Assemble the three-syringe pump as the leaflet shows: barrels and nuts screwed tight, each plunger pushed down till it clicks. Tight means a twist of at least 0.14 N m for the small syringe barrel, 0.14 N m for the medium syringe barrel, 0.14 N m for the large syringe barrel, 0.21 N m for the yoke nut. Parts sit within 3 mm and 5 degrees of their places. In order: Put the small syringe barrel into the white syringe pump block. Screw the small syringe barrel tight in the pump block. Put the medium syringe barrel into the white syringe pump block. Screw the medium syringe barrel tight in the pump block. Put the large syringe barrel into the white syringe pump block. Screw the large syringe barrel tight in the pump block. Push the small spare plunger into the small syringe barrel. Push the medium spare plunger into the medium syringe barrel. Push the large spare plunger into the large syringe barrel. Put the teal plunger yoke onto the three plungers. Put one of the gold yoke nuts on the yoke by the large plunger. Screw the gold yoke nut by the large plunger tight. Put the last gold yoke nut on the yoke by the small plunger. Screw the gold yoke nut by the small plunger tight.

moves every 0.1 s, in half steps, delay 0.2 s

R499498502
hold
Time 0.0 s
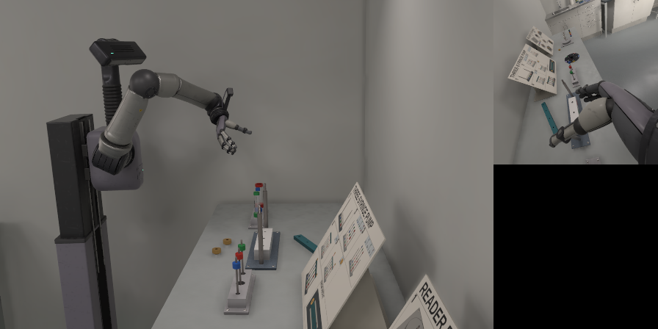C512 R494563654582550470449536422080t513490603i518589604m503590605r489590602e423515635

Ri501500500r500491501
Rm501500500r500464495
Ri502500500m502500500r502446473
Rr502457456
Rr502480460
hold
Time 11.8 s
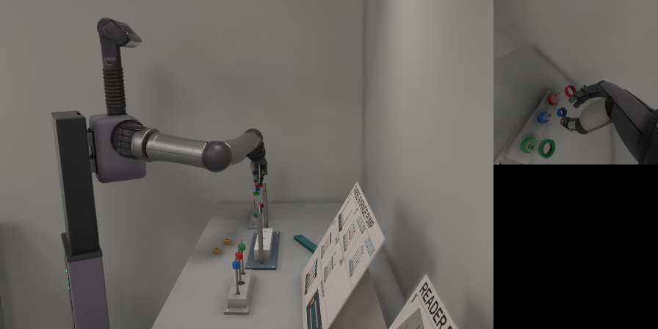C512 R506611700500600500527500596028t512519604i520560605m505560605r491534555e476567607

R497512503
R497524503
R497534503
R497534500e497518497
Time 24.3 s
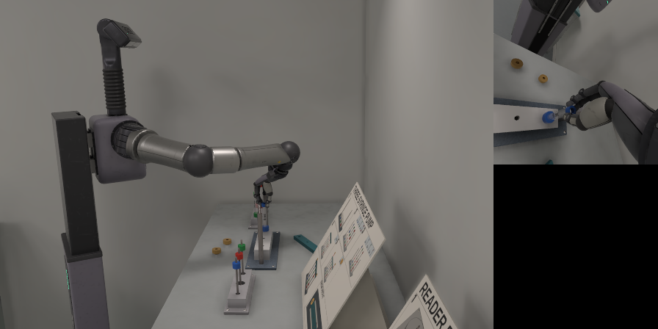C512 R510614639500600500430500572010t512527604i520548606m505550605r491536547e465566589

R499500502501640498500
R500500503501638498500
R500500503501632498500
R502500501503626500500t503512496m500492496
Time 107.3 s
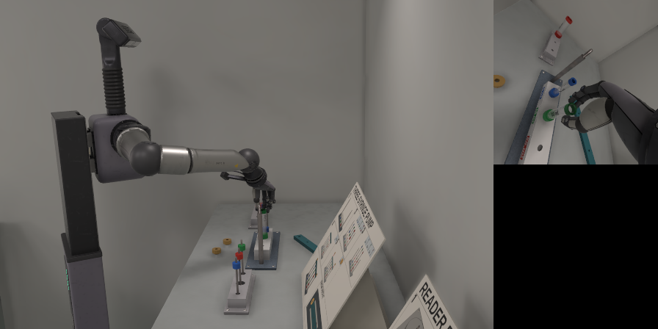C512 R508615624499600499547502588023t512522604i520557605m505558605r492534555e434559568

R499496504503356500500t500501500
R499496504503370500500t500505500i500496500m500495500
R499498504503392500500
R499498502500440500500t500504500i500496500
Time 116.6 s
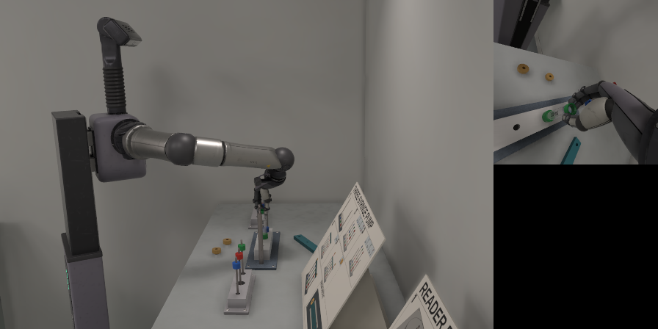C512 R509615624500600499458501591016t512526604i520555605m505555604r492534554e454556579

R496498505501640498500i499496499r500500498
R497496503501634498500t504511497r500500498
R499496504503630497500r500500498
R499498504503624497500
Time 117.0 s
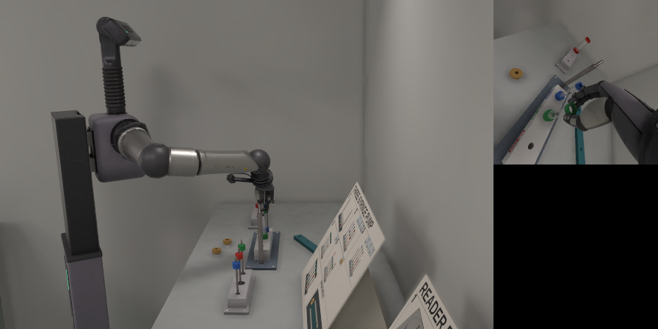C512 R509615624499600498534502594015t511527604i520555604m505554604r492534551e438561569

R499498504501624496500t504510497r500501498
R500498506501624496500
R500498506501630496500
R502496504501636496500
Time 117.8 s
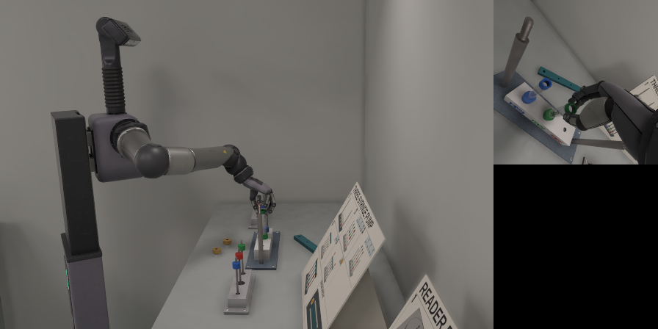C512 R508615624498600501597502475015t512527604i520556604m505554604r492535548e440560570

R503496503497580497500t500499500i500502500m500502500
R502498501497546497500t500499500i500502500m500502500
Ri500501500
Ri500498500
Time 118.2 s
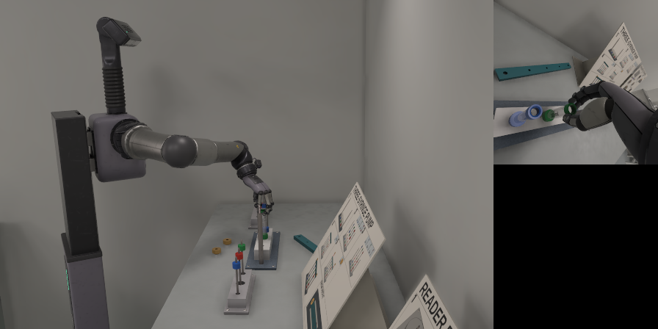C512 R508615624499600500561501421018t511525604i520556605m505555604r492535548e455557579

Rt501501499
hold
Rt502502499
hold
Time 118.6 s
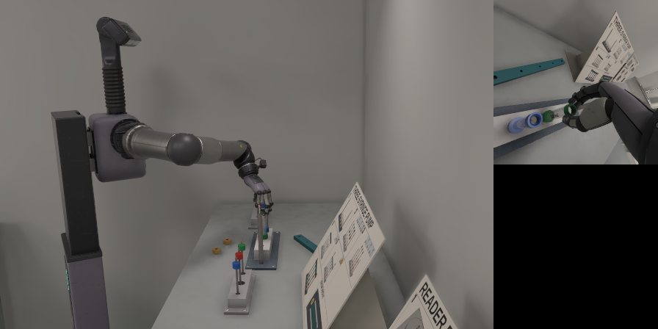C512 R508615624500600500553500415019t511524604i520555605m505556605r492535548e457556581

R499498502500488500500
R499498502500466500500
R500498500500432500500t501503500
R500498500502400501500
R497498500500374500500
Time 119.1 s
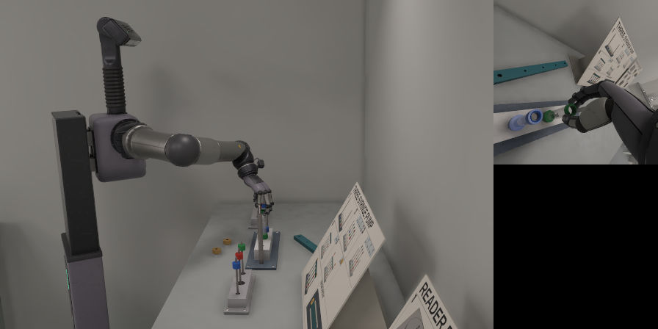C512 R509615624500600500562500422019t512524604i520555605m505556605r492535548e456556580

R497498500501362498500
R498498499500360497500t499503499e397520454
R500498500501364498500
R500496500501370498500t498502499
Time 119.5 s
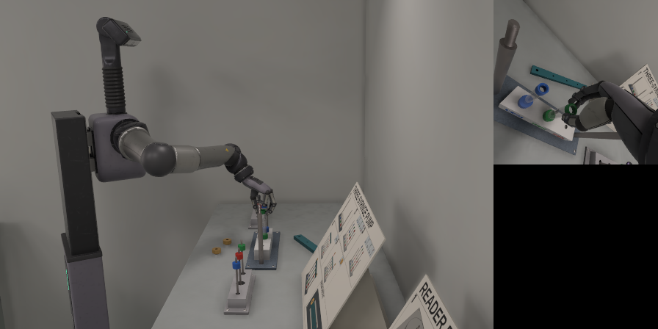C512 R508615624498600500598502480018t514525604i520555605m505556605r492535548e441560571

R502494501503376497500
R504494501504378495500m500499500
R504496501504376495500t498501500
R503496503503372497500m500499499
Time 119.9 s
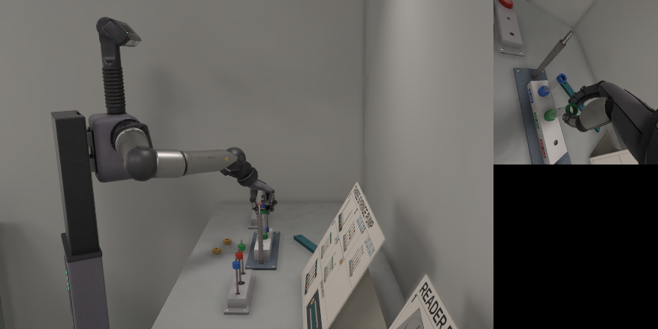C512 R508615624498600499586502551018t512526604i520556605m505557605r492535548e431562567

R502496504503368497500t499501500
R500496506503362497500
R500496506504358498500i500498499
R499496504503354500500t500499500i500501500m500502501r500500502
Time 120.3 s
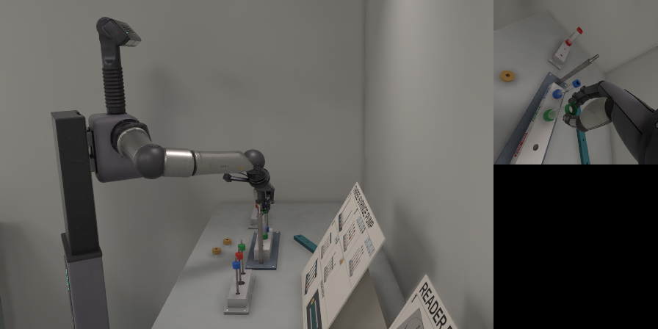C512 R508615623499600499531502595018t511525604i520556605m505556604r492535548e437561569

R499496504503368500500t501503499i500499500m500500501r500499507
R499496504503392500500t502508498i499497500m500498500r500500504
R499496504500440500500t502512497i499495499m500495499r500501500
R497498503500496500500r500500498
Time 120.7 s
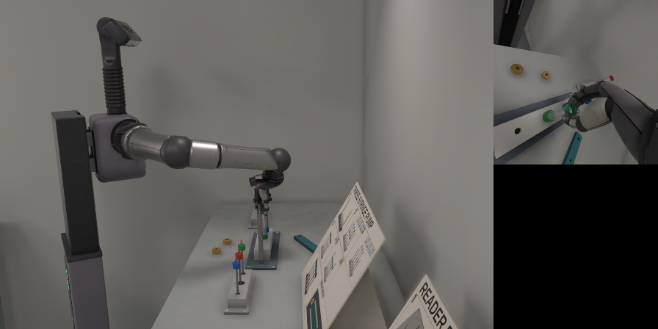C512 R509615624500600500454500589018t512525604i520556605m505557605r492534552e453557578

R496498505498552499500i500495499r500500498
R495498503498598499500t499511497m500497499r500500498
R496498502498626499500
R497498503500640500500i499496499r500500498
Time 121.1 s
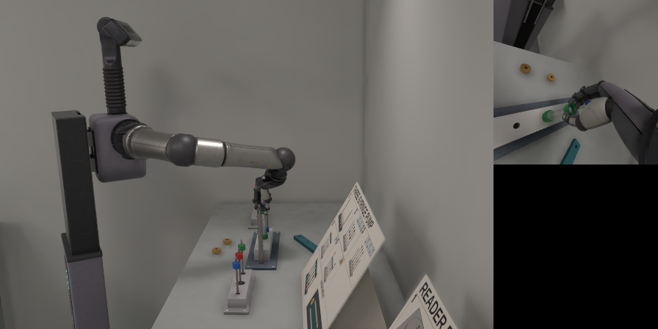C512 R509615624500600500454500589015t513527604i520554605m505555604r492534551e456556580

R499498504503640500500t502507498i499498499m500499499r500501498
R499498504503638500500m500498499e412518461
R499498504503632500500t503509497i499497499m500497499r500501498
R500498503501628498500t502511497i499496499m500496499
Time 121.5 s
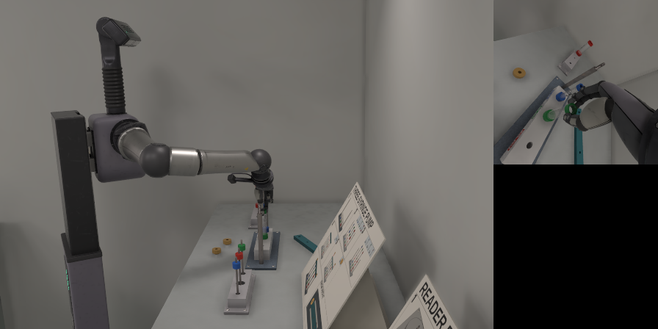C512 R508615624500600499529501596015t512527604i520554605m505555604r492535548e440561570

R502498504501624498500r500501499
R502498504501622498500i499495499
R503498503501624498500
R503498503500630497500
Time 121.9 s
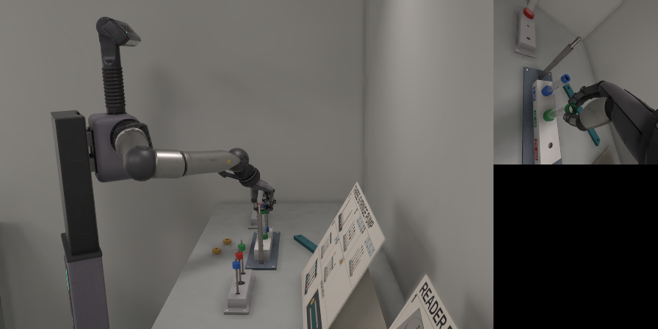C512 R508615624499600499585502552015t512527604i520555605m506555604r492536547e431561567

R503496503500638497500
R504496501498644496500
R503498500498644496500
R503496500498630496500
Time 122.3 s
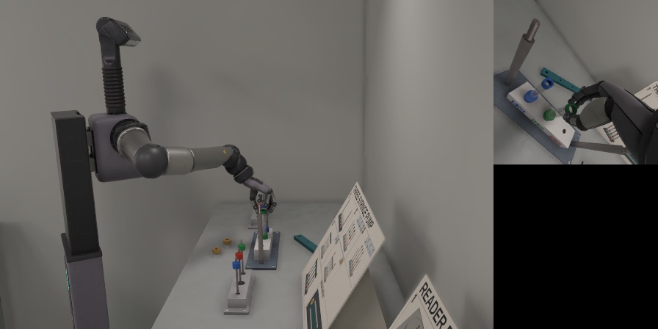C512 R508615624498600500598502481015t512527604i520555605m506555604r492537547e437561569

R501496498498606496500t503511497
R501496498498572499500
hold
hold
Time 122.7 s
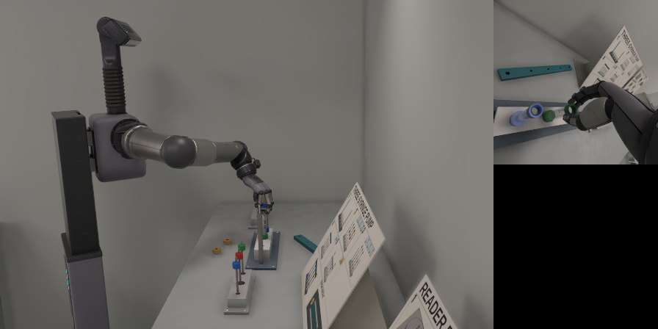C512 R508615624500600500563500422015t512526604i520554605m506555604r492537547e453557578

hold
R500498500500502500500
hold
hold
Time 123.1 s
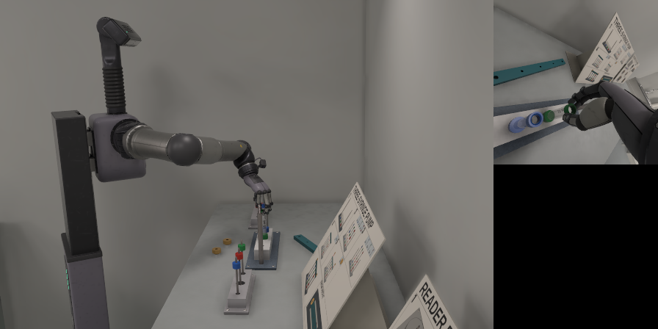C512 R508615624500600500554500416015t512526604i520554605m506554604r492537547e457556581

hold
Rt502508498i500498500m500498500
Rt500502500i500499500m500499500
Rt500499500i500501500m500501500
Rt500498500i500502500m500503500
Rt500498500i500503500
Ri500502500m500501500
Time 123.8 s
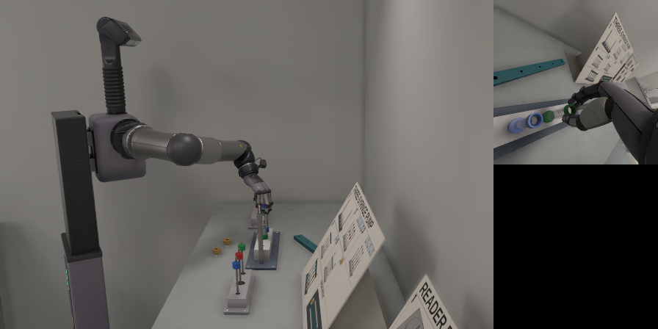C512 R509615624500600500553500416018t512524605i520554605m506555605r492537547e457556581

Ri500499500
Ri500499500
R499498502500494500500
R499498502500474500500
R499500502500448500500
R497500500500416500500
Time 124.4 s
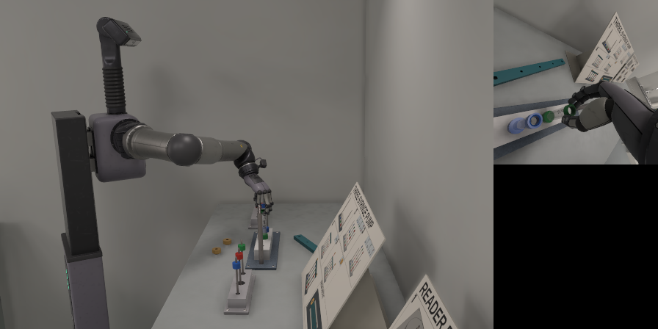C512 R509615624500600500554500416021t512522605i520556605m506557605r492537547e457556581

R497498500500390500500t501499500r500499501
R497498500500374500500
R499496502501368498500
R497496503501366498500i500501500r500499504e409514461
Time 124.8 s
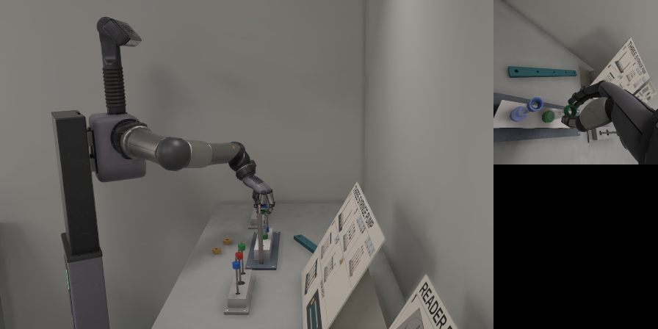C512 R509615624499600500583501444021t512522605i520556605m506557605r492536547e448558574

R499496502501368498500m500501500r500499504
R500496500500372497500i500502500r500499505
R503496500501378496500i500501500r500499504
R502496501503380497500
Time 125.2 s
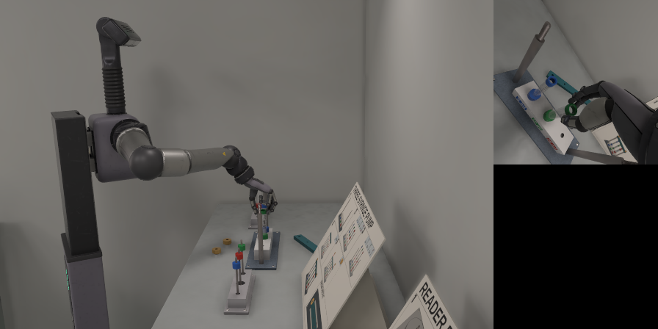C512 R508615624498600500599502516022t513522605i520556605m506557605r492535550e433561568

R502496501503380497500t500503499i500499500m500499500r500500503
R502496504503390497500t500506499i500496500m500496500
R500496506503408497500t500505500r500500501
R500496506503452497500i500496500m500496500
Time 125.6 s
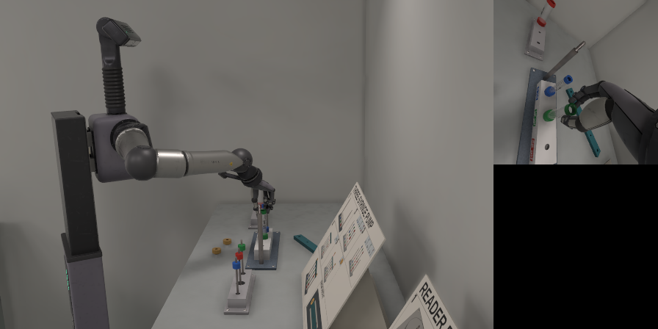C512 R508615624499600499566502575023t513522605i520557605m506558605r492534555e432561567

R499498504501502498500t500498500i500501500
R499498502500552500500t500505499i500499500m500499500
R497500500499588502500t500510497i499497499m500498499r500500498
R499498502500608500500i499496499
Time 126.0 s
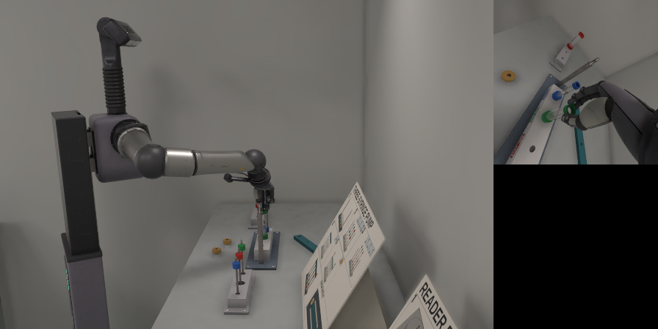C512 R509614624500600500536500593017t513524605i520554605m506554605r492534556e437561569

R497498503500614500500t501507498i499497499r500500497
R500498503501618498500t503507498i499496499m499495498
R500498503501624498500r500500498
R503498503500630497500t504507498m499494498r500500498
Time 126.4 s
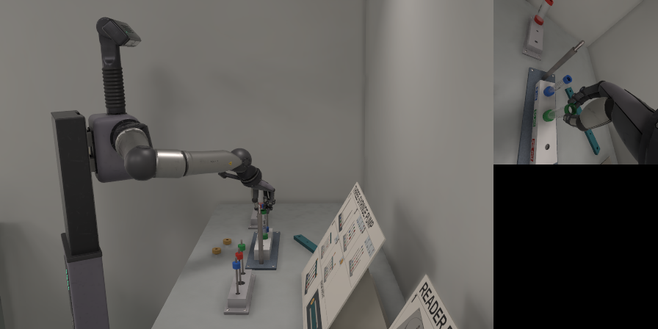C512 R508615624499600499579502561016t511527604i520554605m506555605r492534553e431561567

R503496500500634497500r500500498
R503496497498636496500t503508498i499497499m500492497r500500498
R503496497498636496500t503507498m500494497r500500498
R501496498498630496500t503508498i499496499m500494498r500501498
